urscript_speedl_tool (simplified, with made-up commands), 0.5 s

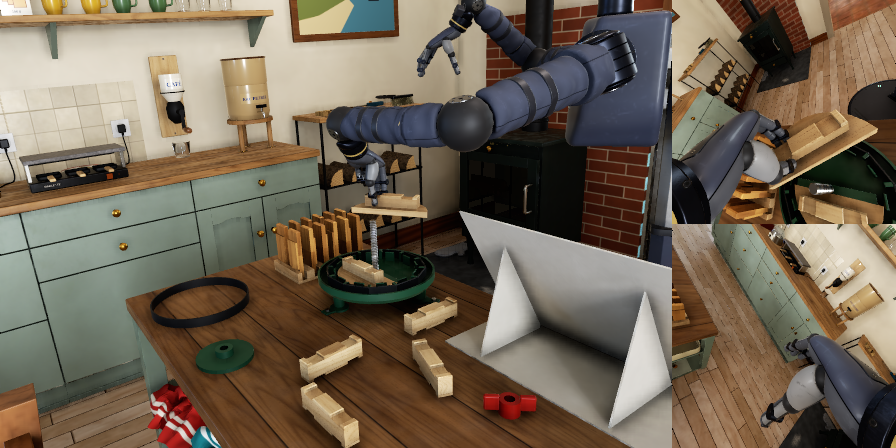R 319 71 1726, 0 100 0, -90 0 44, 96, tips 15 -12 123, 21 106 124, 4 106 125, -13 107 122, -28 104 102. L 75 332 1225, 6 100 -3, -42 0 -91, 20, tips 15 -29 124, 24 -64 126, 5 -63 125, -10 -43 56, -22 -42 51. Base. Camera 560, -2 30 95, 100 7 0

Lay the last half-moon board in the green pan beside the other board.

right: speedl(in_tool([0.000, 0.000, 0.000, 0.00, 0.00, 0.00]), a=5)
right: rq_move(0)
right: set_thumb([0.000, 0.000, 0.000])
right: set_index([0.000, 0.000, 0.000])
right: set_middle([0.000, 0.000, 0.000])
right: set_ring([0.000, 0.000, 0.000])
right: set_little([0.000, 0.000, 0.000])
left: speedl(in_tool([-0.010, -0.005, 0.123, -0.04, 0.00, 0.71]), a=5)
left: rq_move(242)
left: set_thumb([-0.002, 0.000, -0.002])
left: set_index([0.000, 0.000, 0.000])
left: set_middle([0.000, -0.003, 0.002])
left: set_ring([0.000, 0.000, 0.000])
left: set_little([0.000, 0.000, 0.000])
set_base([0.000, 0.000, 0.000])
